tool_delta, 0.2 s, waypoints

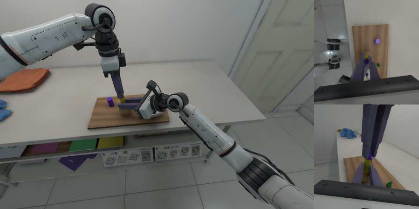R -151 396 403, -86 38 35, 38 1 92, 21. L -150 335 404, 0 100 1, -21 -1 98, 17. Camera 470, 0 70 71, 100 0 0

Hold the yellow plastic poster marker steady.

R500500500500500501479 L497497502501500500483
